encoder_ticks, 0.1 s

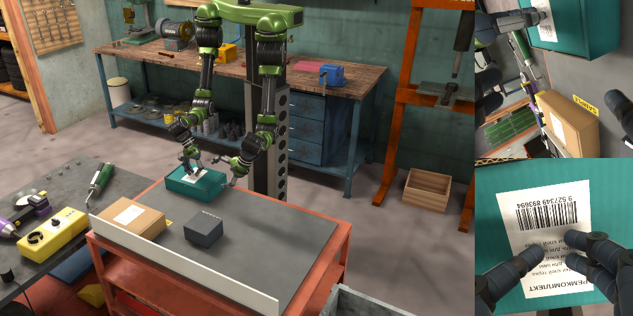R joints -33 25 80 36 -91 114, 517 132 923, 1 -2 -100, 24 -97 3, 17, tips 0 -17 145, 12 17 147, -12 17 146. L joints 34 14 103 23 -110 -108, 522 336 1012, 26 -81 -52, 13 57 -81, 91, tips 0 55 145, 12 -53 147, -12 -53 146. Torso joints 674. Base. Camera 1426 1489 1968, -56 -64 -52, -73 68 -4
1677,2336,2960,2458,1018,3345,17,0,-17,145,12,17,147,-12,17,146,2439,2213,3221,2313,796,814,91,0,55,145,12,-53,147,-12,-53,146,674,0,0,2048

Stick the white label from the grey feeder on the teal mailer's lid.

1681,2363,2949,2455,1000,3353,19,0,-19,145,12,17,147,-12,17,147,2439,2213,3223,2314,794,815,91,0,55,146,12,-53,147,-12,-53,147,674,0,0,2048
